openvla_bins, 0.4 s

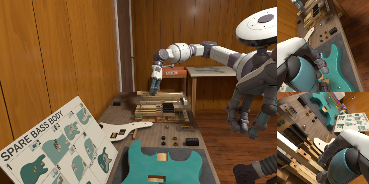R 92 -2 1250, -28 92 26, -12 24 -96, 7, tips 21 43 153, 34 70 155, 9 71 154. L 264 88 476, -25 97 8, 21 13 -97, 20, tips 21 -38 153, 34 -78 154, 9 -78 155. Base. Camera 490, -4 -96 -28

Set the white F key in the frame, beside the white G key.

123 161 89 126 129 126 0 128 128 128 128 128 128 128 128 128 128 128 128 128 128 128 43 128 128 128 128 128 128 128 128 128 128 128 128
